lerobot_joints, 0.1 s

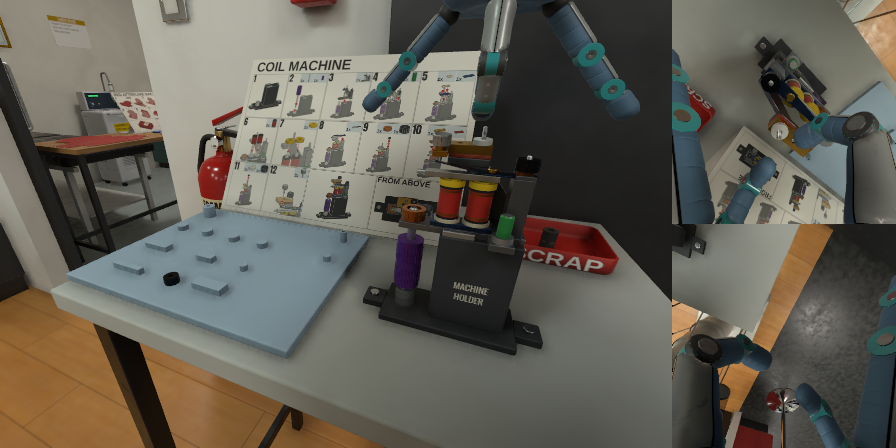R joints 112 71 -91 112 -64 85 -10, 403 -240 244, 0 0 -100, -34 -94 1, 30, tips 0 -21 111, 94 0 111, 0 22 111, -93 0 111. L joints 95 27 -66 83 -84 97 -106, 456 23 192, -1 -1 -100, -100 2 1, 24, tips 0 19 111, 92 0 112, 0 -19 111, -95 0 110. Torso joints 467. Base. Head 22 24. Camera 162 34 215, 85 34 -41, 37 -93 0
{"right_j1.pos": 111.7, "right_j2.pos": 71.1, "right_j3.pos": -90.7, "right_j4.pos": 112.2, "right_j5.pos": -64.0, "right_j6.pos": 85.5, "right_j7.pos": -9.8, "right_grip.pos": 24, "right_thumb_x.pos": 0.0, "right_thumb_y.pos": -21.5, "right_thumb_z.pos": 111.1, "right_index_x.pos": 93.7, "right_index_y.pos": 0.0, "right_index_z.pos": 110.8, "right_middle_x.pos": 0.0, "right_middle_y.pos": 21.8, "right_middle_z.pos": 111.2, "right_ring_x.pos": -93.3, "right_ring_y.pos": 0.0, "right_ring_z.pos": 111.1, "left_j1.pos": 94.6, "left_j2.pos": 27.4, "left_j3.pos": -66.4, "left_j4.pos": 82.8, "left_j5.pos": -84.0, "left_j6.pos": 97.5, "left_j7.pos": -105.8, "left_grip.pos": 19, "left_thumb_x.pos": 0.0, "left_thumb_y.pos": 19.1, "left_thumb_z.pos": 111.2, "left_index_x.pos": 92.4, "left_index_y.pos": 0.0, "left_index_z.pos": 112.0, "left_middle_x.pos": 0.0, "left_middle_y.pos": -18.6, "left_middle_z.pos": 111.5, "left_ring_x.pos": -95.1, "left_ring_y.pos": 0.0, "left_ring_z.pos": 109.6, "t1.pos": 467.2, "forward.pos": 0.0, "left.pos": 0.0, "turn_left.pos": 0.0, "pan.pos": 22.0, "tilt.pos": 24.1}

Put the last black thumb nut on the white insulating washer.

{"right_j1.pos": 111.7, "right_j2.pos": 71.2, "right_j3.pos": -90.7, "right_j4.pos": 112.3, "right_j5.pos": -64.0, "right_j6.pos": 85.5, "right_j7.pos": -9.9, "right_grip.pos": 24, "right_thumb_x.pos": 0.0, "right_thumb_y.pos": -21.7, "right_thumb_z.pos": 111.1, "right_index_x.pos": 96.8, "right_index_y.pos": 0.0, "right_index_z.pos": 107.8, "right_middle_x.pos": 0.0, "right_middle_y.pos": 21.9, "right_middle_z.pos": 111.1, "right_ring_x.pos": -96.5, "right_ring_y.pos": 0.0, "right_ring_z.pos": 108.0, "left_j1.pos": 94.5, "left_j2.pos": 29.9, "left_j3.pos": -65.7, "left_j4.pos": 85.6, "left_j5.pos": -83.1, "left_j6.pos": 98.3, "left_j7.pos": -105.1, "left_grip.pos": 19, "left_thumb_x.pos": 0.0, "left_thumb_y.pos": 19.2, "left_thumb_z.pos": 111.2, "left_index_x.pos": 94.5, "left_index_y.pos": 0.0, "left_index_z.pos": 109.7, "left_middle_x.pos": 0.0, "left_middle_y.pos": -18.5, "left_middle_z.pos": 111.4, "left_ring_x.pos": -96.6, "left_ring_y.pos": 0.0, "left_ring_z.pos": 108.1, "t1.pos": 467.2, "forward.pos": 0.1, "left.pos": 0.0, "turn_left.pos": 0.0, "pan.pos": 22.0, "tilt.pos": 24.0}
